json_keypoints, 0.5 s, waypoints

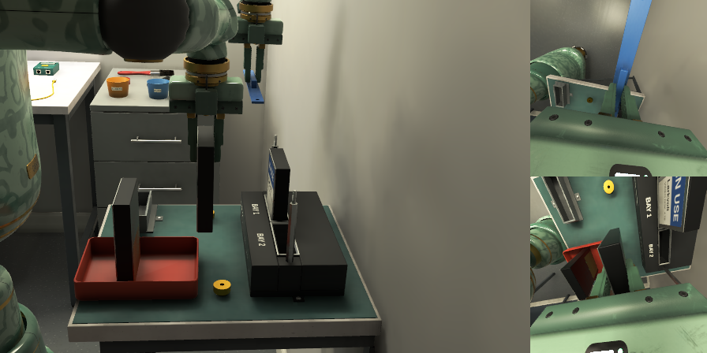R 426 -24 1017, 0 0 -100, 100 0 0, 26. L 529 325 1061, -1 1 -100, 100 0 -1, 11. Base. Camera 417 -915 1356, 11 91 -39, 99 -10 5
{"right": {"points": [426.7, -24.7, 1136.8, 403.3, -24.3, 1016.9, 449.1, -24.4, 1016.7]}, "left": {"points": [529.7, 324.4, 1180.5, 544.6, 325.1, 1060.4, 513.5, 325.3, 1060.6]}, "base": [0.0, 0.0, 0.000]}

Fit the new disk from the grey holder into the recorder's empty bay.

{"right": {"points": [460.7, -62.1, 1138.7, 450.5, -62.2, 1018.7, 470.5, -62.2, 1018.7]}, "left": {"points": [529.2, 324.4, 1181.0, 538.7, 325.3, 1061.0, 518.4, 325.4, 1061.1]}}
